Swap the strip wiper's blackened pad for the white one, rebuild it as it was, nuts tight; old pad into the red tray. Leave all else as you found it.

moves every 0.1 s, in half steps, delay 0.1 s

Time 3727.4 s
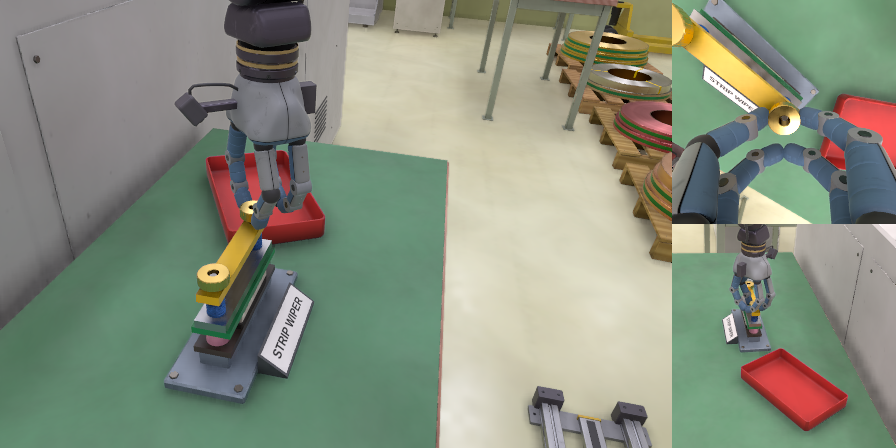C533 R487576379500600500435500576024t519481647i518520646m482506642r482492642e539456325

R485500508502396500500t499506498i500492498m500506503r500494503
R487498508502394500500t499505498i500494498m500507502r500493502
R485500506502394500500i500495499m500505502r500495502
R484500502500396502500i500494498m500502500r500498500
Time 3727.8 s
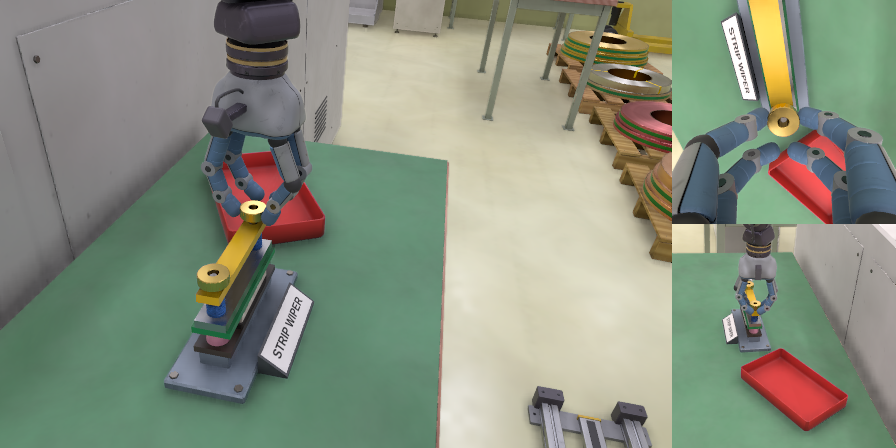C533 R484576380500600500403500522025t519480647i518521647m482512644r482487645e538457325

R484500500500396502500t500509497i500490497m500497499r500503499
R485500496500396500500t500512496i500486495m500492497r500508497
R485500490502394500500t500513495i501483494m500490496r500510496
R485498490502394502500
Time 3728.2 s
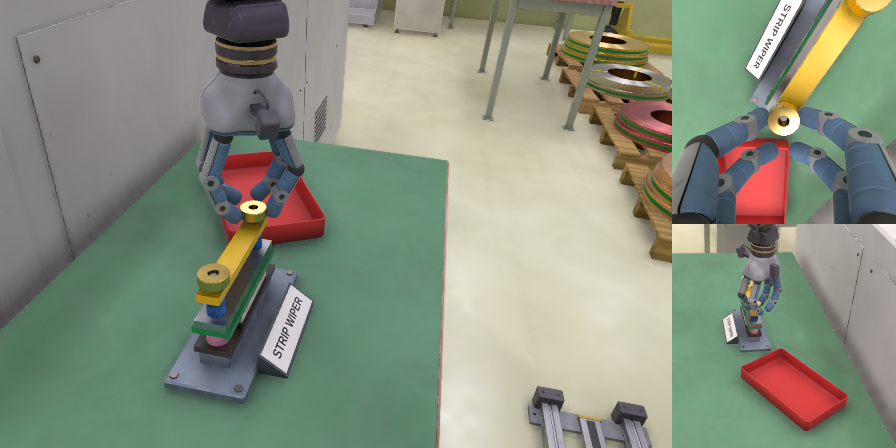C533 R481576379500600500417500444024t519480647i518520646m482509643r482489643e536458326

R488498487502396502500t499510497i501488496m500500501r500500501
R490498487500396500500i501489496m500502501r500498501
R492500485500396500500i501490497m500503501r500497501
R498500482500394500500t499507498i501494499m500505502r500495502
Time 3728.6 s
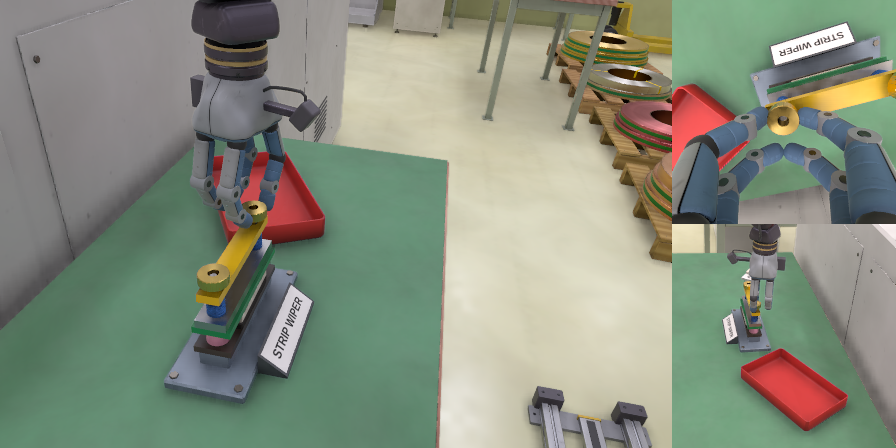C533 R479576377500600500476500403024t519480647i518520646m482507643r482491643e535458324

R500500482502394502500i501494499m500505502r500495502
R500500484502404502500i501494499
R505500487500422500500t499507498i501494498m500503501
R503500492500448500500t499507498i502494498r500498500
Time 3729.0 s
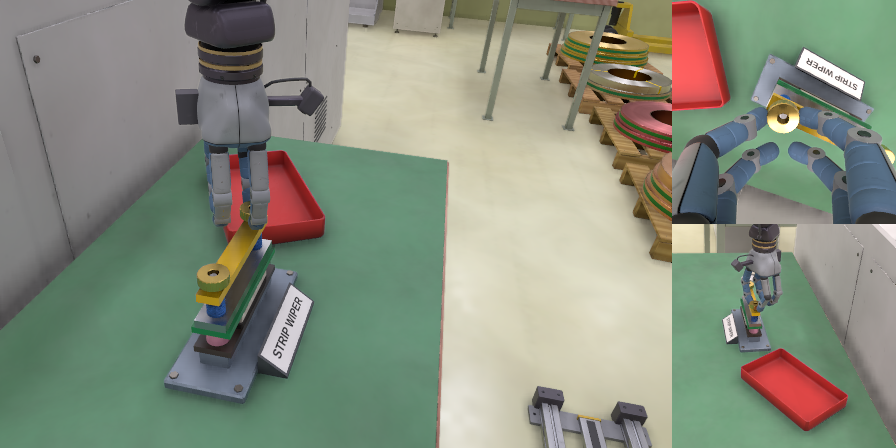C533 R479576374500600501537501407026t519479647i518521647m482512645r482487645e536457323

R502500496500474500500i502494498
Ri502494498
Ri502493498m500499500r500501500
Rt499508497i502492497m500498499r500502499
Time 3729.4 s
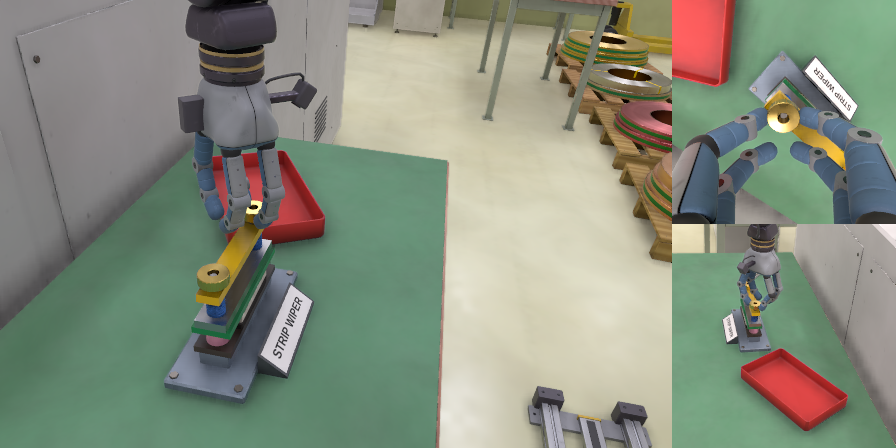C533 R479576373500600500558500419025t519480647i518521647m482513645r482485645e536457322

R500500500500504500500t500504499i501496499m500499500r500501500
R500500500500508500500t501500500i500500501m500501500r500499500
R498500502500520500500t500499500i500501500
R498500504500534500500t500499500i500501500m500502500r500498500
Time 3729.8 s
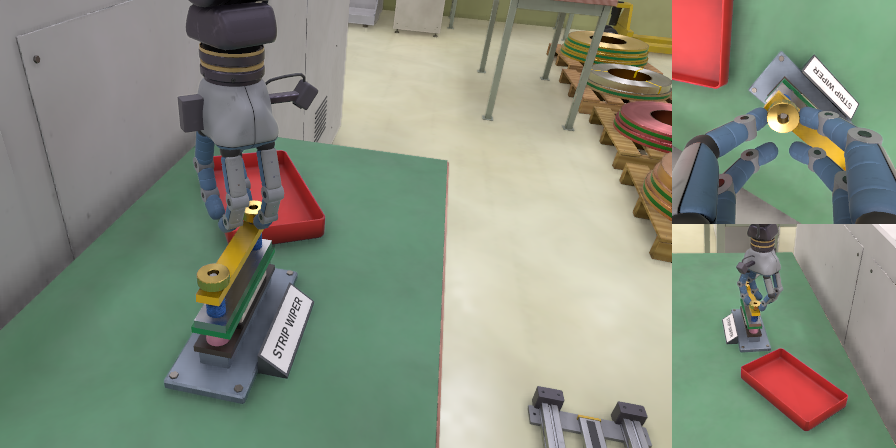C533 R479576373500600500552500415027t519478647i518521647m482513645r482485645e536457322

R497500508500560500500i500501499m500502500r500498500
R497500512498588500500t500499500i500502500m500503500r500497500
R498500516498608500500t500496500i500505500m500506501r500494501
R502500518498614498500t500492499i500507500m500511501r500490501
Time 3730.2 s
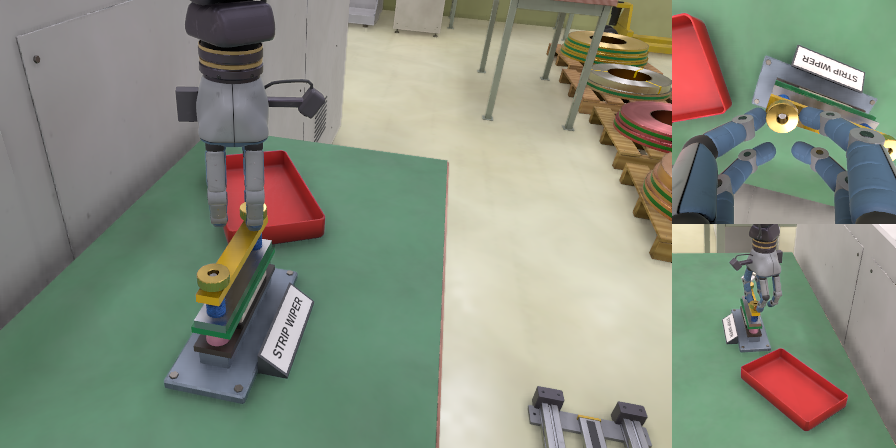C533 R479576376500600500499500400031t519476648i518523647m482516645r482482645e535458324

R504500518498616498500t500494499i500505500m500511501r500491501
R508502515500616500500t500498499r500493501
R512500513500616500500
R513500511500616500500m500502501r500498501
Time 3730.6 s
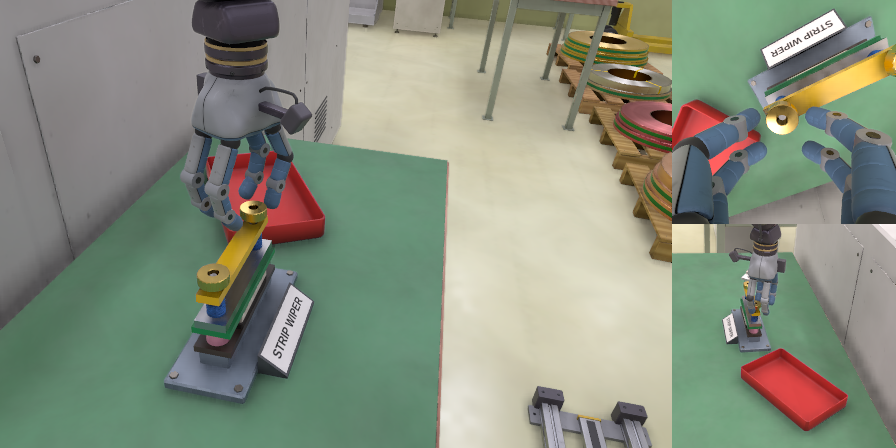C533 R480576379500600500427500431041t519471647i518528647m482527646r482473646e536458325

R515500508498616500500
R517500506498616500500
R518500502498616500500
R518502498500616498500
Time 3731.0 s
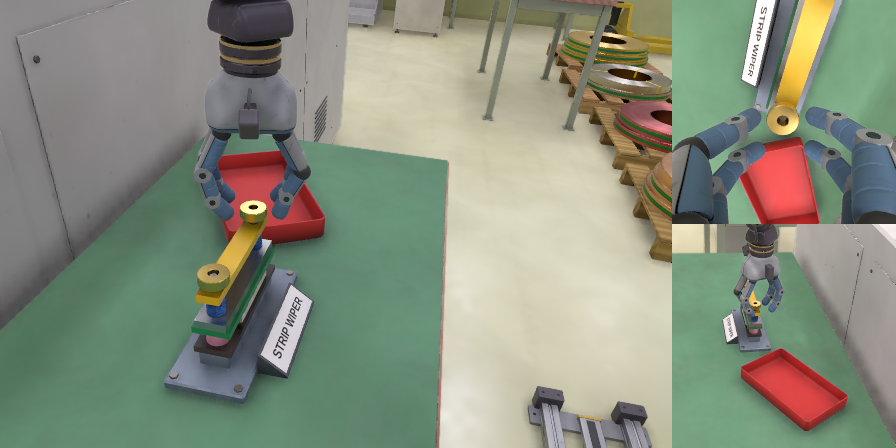C533 R484576380500600500400500506041t519471646i518528647m482528647r482472647e537458326

R515500494500616498500
R515500492500616500500
R513500488498616500500
R511500487498616500500
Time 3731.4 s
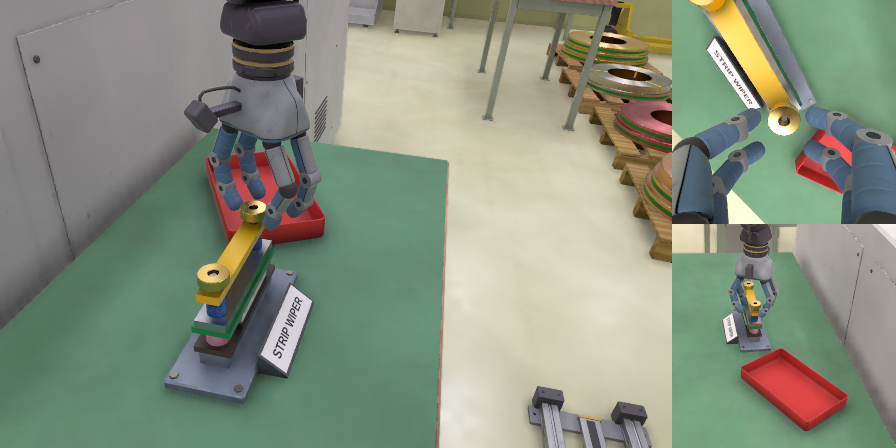C533 R487576379500600500436500577041t519471646i518528647m482528647r482472647e539456324

R508500485498616500500
R504500483500616500500
R500500482500616500500
R496500482500616498500
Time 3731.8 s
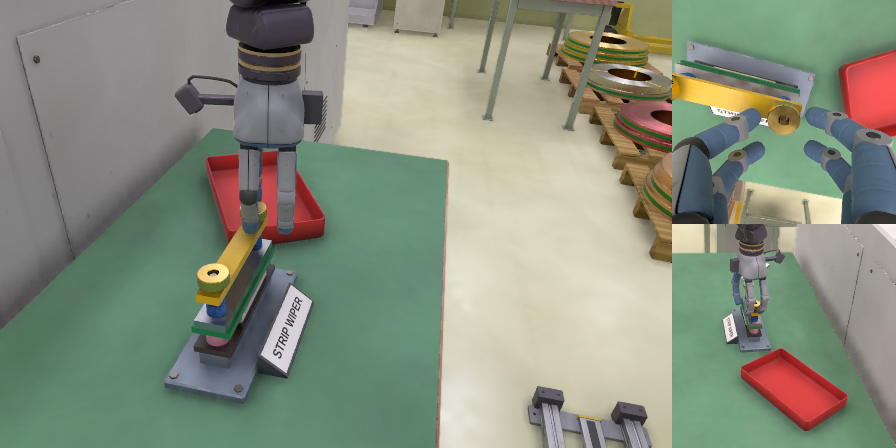C533 R488576375500600500511500599041t519471646i518528647m482528647r482472647e540455322

R494500485498616500500
R490502485498616500500
R488500487498616500500
R485500490500616500500
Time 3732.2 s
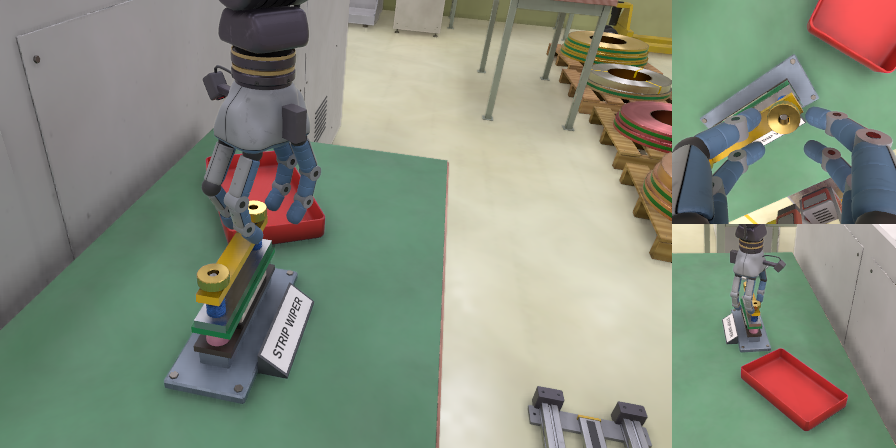C533 R486576372500600500580500560041t519471646i518528647m482528647r482472647e540455321

R483500494500616500500
R481500496498616500500
R482500500498616500500
R484500504498616498500
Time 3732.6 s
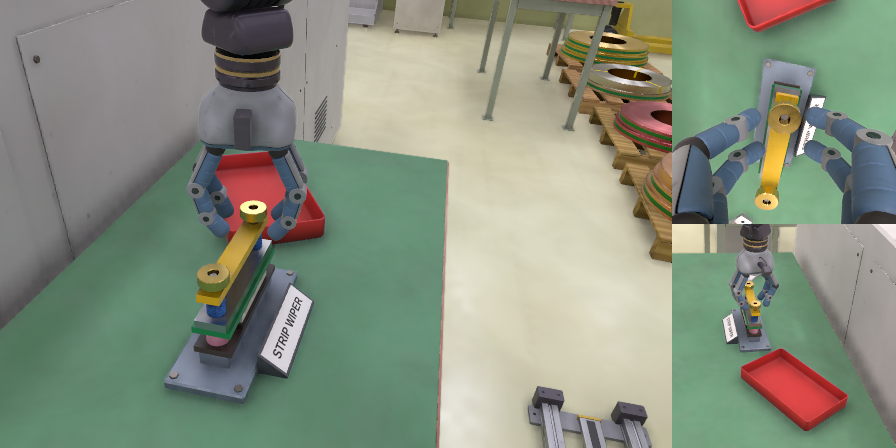C533 R482576371499600500599501483041t519471646i518528647m482528647r482472647e538455321

R488500503500592498500
R492500503500548500500
R498500500
hold
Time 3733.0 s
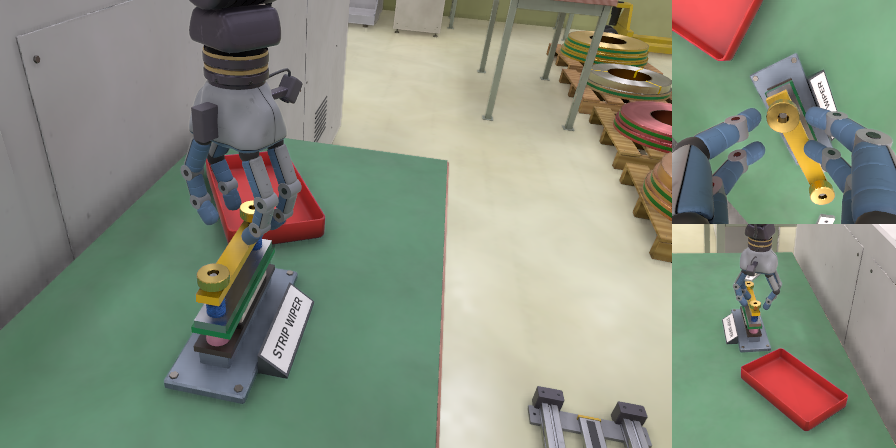C533 R481576372500600500583500445041t519471646i518528647m482528647r482472647e537456321

R502500500500500500500
R500500500
hold
Rt500503500i500496500m500496500r500504500
Rt500507500i500494500m500494500r500505500
Rt500510500r500505500
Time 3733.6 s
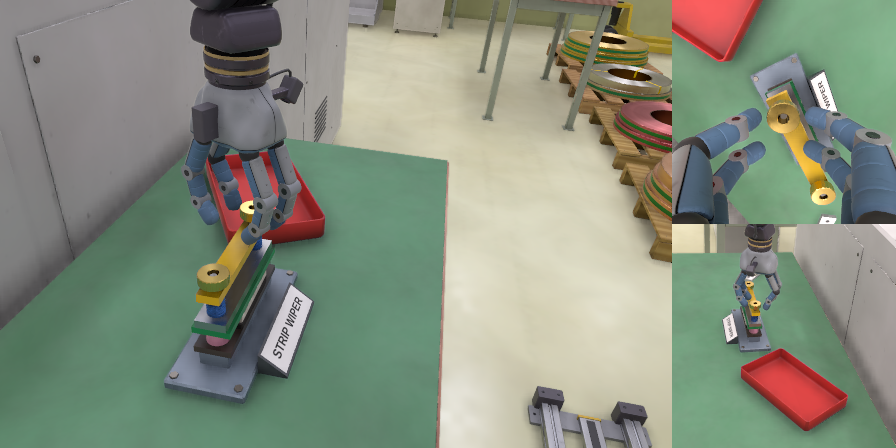C533 R481576372500600500583500445035t519474646i518526647m482525647r482475647e537456322

Rt500505500i500494500m500494500r500505500
Rt500504500i500494500m500495500r500505500
Rt500502499i500496499m500496499r500503499
Rt500507498i500491497m500491497r500508497
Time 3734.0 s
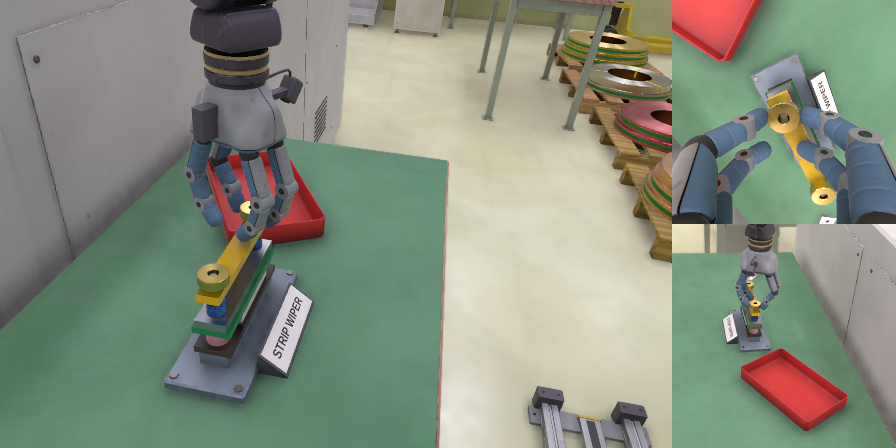C533 R481576372500600500583500445027t519479647i518522647m482520647r482480647e537456322

Rt500511496i500485494m500486494r500513495
R502500500500494500500t500512496i500484494m500487495r500513495
R502500500500486500500t500513496i500483494m500490496r500511497
R504500498500470500500i500483494r500506498
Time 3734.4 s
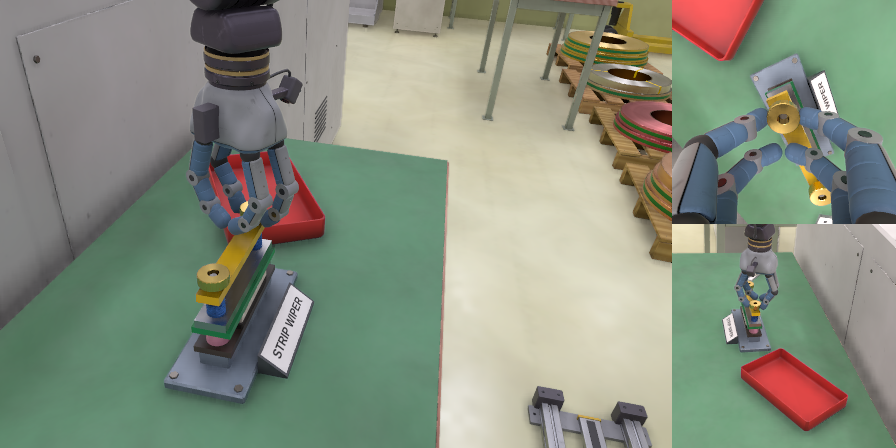C533 R481576372500600500585500447024t519480646i518520646m482507642r482492642e537456321

R508500497500450500500m500497499r500503499
R512500497500426500500t499511496i500485495m500499500r500501500
R516500498502402500500t499510497i500487496m500501501r500499501
R516500500502388500500t499508497i500489496m500503501r500497501
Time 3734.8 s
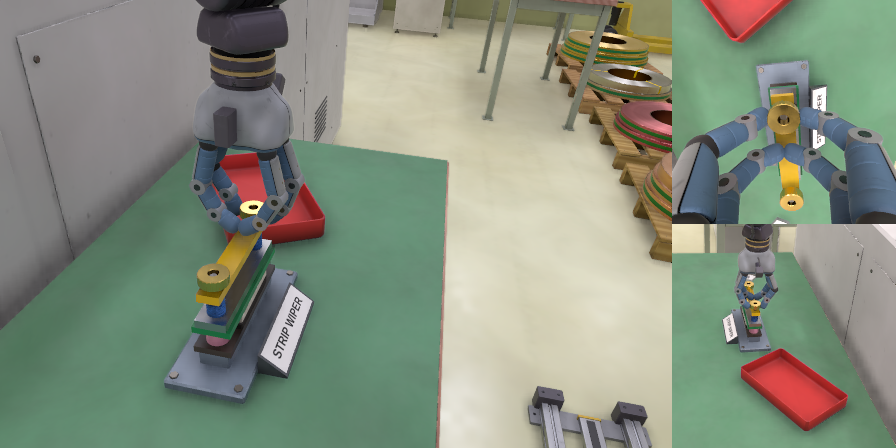C533 R483576371500600500599500484024t519480647i518521646m482507642r482493642e538456321

R518500500500382500500i500490497m500503501r500496501
R517498506500382500500t499507498i500492498m500504502r500495502
R513498511502380500500
R510500515502380500500t500508497i500488496m500499500r500501500
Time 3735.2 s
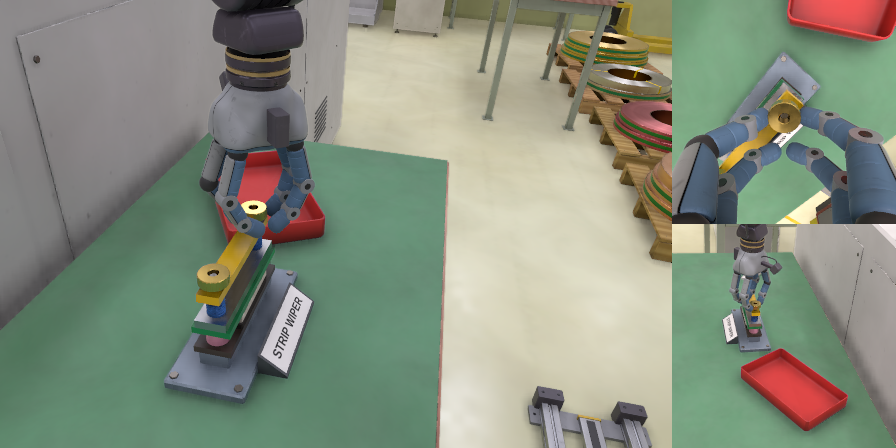C533 R486576372500600500579500561025t519481647i518521647m482510644r482489644e540455321

R510500515500380500500m500499499r500502499
R508500517500382500500t500507498i500489497r500501500
R502500518500382502500t499506498i500490497m500501500r500499500
R498500518500382500500t499507498i500489497r500499500
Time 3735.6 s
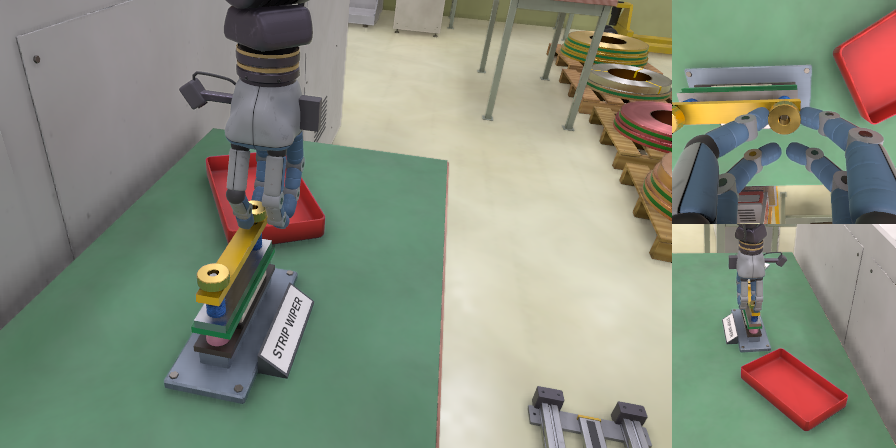C533 R487576376500600500498500600024t519480647i518521647m482509643r482489644e540455323

R498500516502380500500
R492500515502380500500t500506498i501491497m500502501r500499500
R490500515502380500500t499507498i501490497m500500501r500501500
R485500512500382500500t499506498i501491497m500501500r500499500
